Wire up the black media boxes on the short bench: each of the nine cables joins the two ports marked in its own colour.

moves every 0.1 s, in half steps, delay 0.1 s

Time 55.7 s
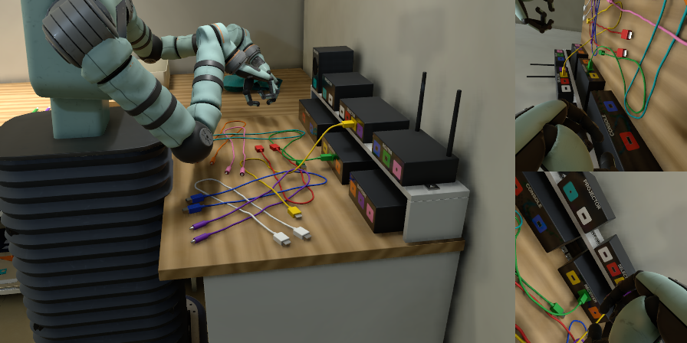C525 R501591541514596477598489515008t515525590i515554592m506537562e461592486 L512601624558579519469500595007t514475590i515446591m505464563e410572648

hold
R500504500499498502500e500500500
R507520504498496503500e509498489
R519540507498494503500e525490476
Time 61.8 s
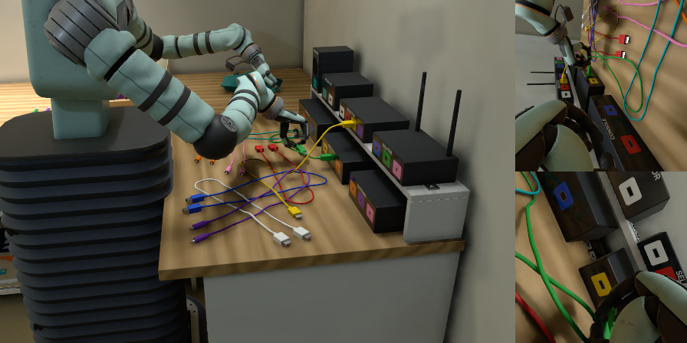C525 R523617543519596477594490533000t513528590i517541592m506538553e475583473 L512601624560579514478500597007t514475590i515446591m505464563e410572648

R499400468498492499500t502509497i501492494e516486479 L498496496500516500500
R503422433497482498500t502510496i501491493e518482435
R508454406496474500500t502511495i502489492e510478395
R512478389496470500500t503513494i502488491e499470371
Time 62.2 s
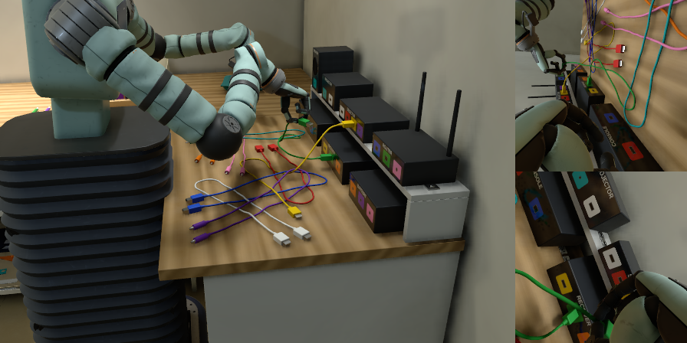C525 R524599533522595478590489542000t513528590i517541591m506538553e477581466 L512601624561579508486501599007t514475590i515446591m505464563e412572649

R512490382495468497500t503514493i503487490e487464361
R511494383495468497500e476456363
R511496386495468497500t503514493
R511494386497468498500
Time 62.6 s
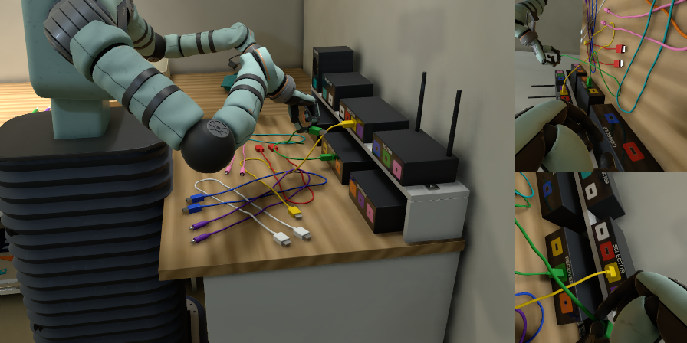C525 R528597509529594481577489563000t513529590i516541591m506538553e475574436 L512601623561579508486500599007t514475590i515446591m505464563e412572648

R512494384497468498500
R512494384497466498500
R512494384498466496500
R513494387498466496500
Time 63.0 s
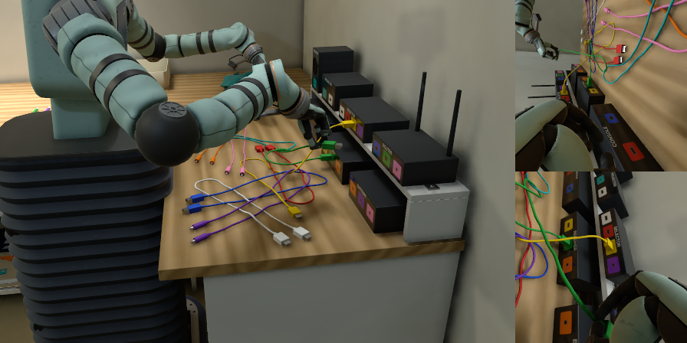C525 R532596484535593487558489581000t513529590i516541591m506538553e464559412 L512601623561579508486500599007t514475590i515446591m505464563e412572649

R520500410498458496500
R534506448498448496500
R547512490498444496500
R553516532501446498500
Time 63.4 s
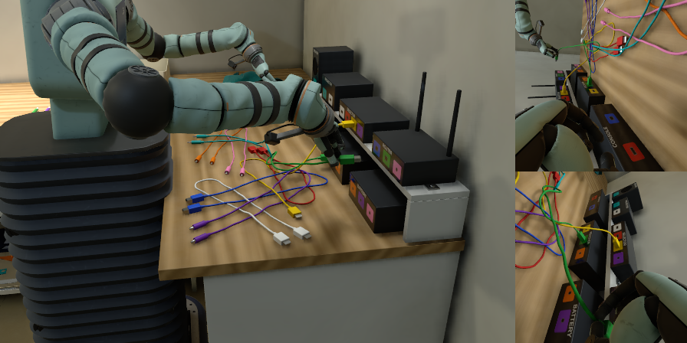C525 R538597468541591498528490596000t513529590i516541591m506538553e458544403 L511601623561579508486500599007t514475590i515446591m505464563e412572648

R550514544501458498500
R543508533501476498500
R528500516
R509496504
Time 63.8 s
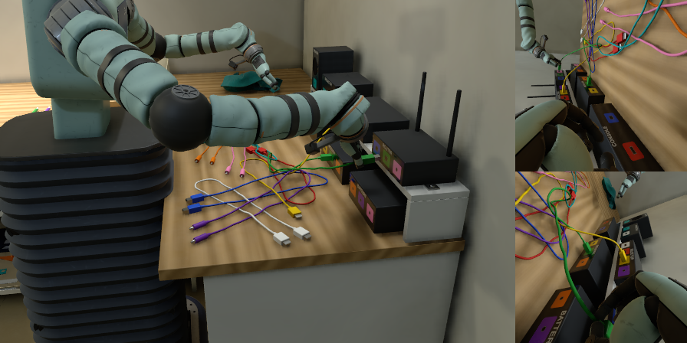C525 R549601476540591510502488599000t513529590i516541591m506538553e469553413 L512601623561579508486500599007t514475590i515446591m505464563e412572648

R498496499498500499500t503512494i503488491
Rt502508497i502492495
Rt502507498i502493496
hold
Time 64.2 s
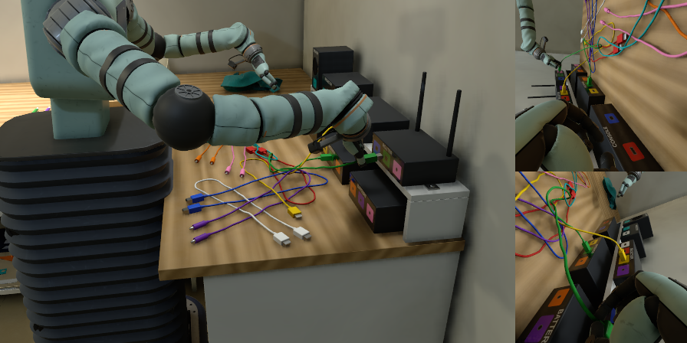C525 R550601476540591509502489599000t513528590i516541592m506538553e470554415 L512601623561579508486500599007t514475590i515446591m505464563e412572649

Rt502507497i502493495
R500498500 L499498502
hold
hold
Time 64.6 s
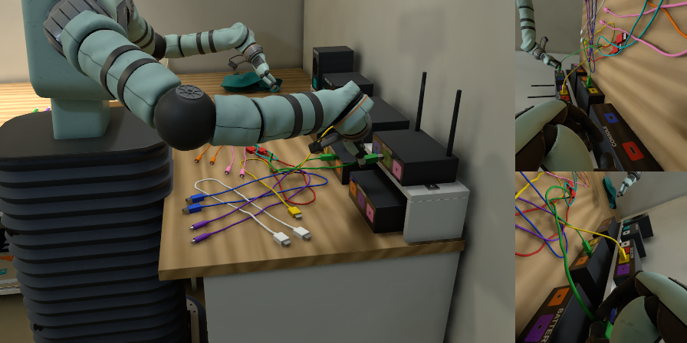C525 R550601476540591509502489599000t513528590i516541592m506538553e471554415 L512601624561579508486500599007t514475590i515446591m505464563e412572648

R497496501
hold
R498496499499500502500
R503500502488498507500
R506502506479498510500
R504500505485498509500
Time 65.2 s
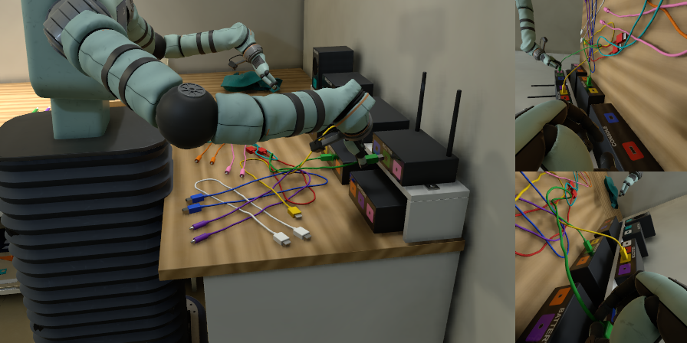C525 R550601476538592506502493600000t514528590i516541592m506538553e472553416 L512601624561579508486500599007t514475590i515446591m505464563e412572648

R503498502
R503496499
R504496498
R506496499
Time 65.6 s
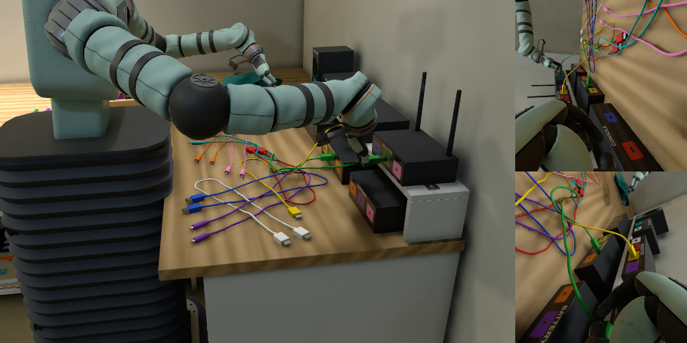C525 R552602477534594500501500600000t514528590i516541592m506538553e475551419 L512601624561579508486500599007t514475590i515446591m505464563e412572648

R508496503
R511494502
R512494500t502509496i502491494
Rt501511495i502490493
